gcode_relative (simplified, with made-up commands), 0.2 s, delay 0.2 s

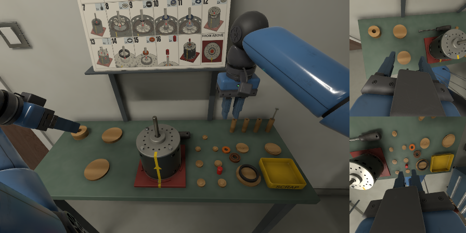R 483 -30 1002, 0 1 -100, -4 -100 -1, 22. L 454 445 1026, 53 -22 -82, -39 -92 0, 66. Base. Camera 105 140 1314, 77 -1 -64, -5 -100 -5

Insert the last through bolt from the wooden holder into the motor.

T1 G91 G1 X18.7 Y-40.4 Z-3.0 A0.2 B0.1 C-0.3 S21.7
